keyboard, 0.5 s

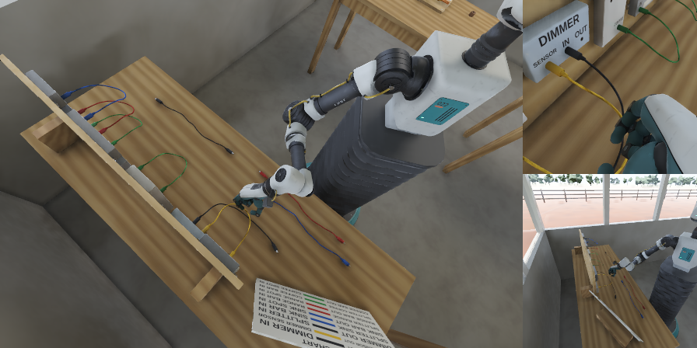R 44 864 209, -7 87 -48, -88 17 44, 12, tips 18 28 107, 17 67 107, 7 44 74, -10 40 66, -21 39 60. Base. Camera 1009, 10 92 38, 99 -11 0

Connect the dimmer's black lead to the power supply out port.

> a2 f2 s1 B 7 44 0.0
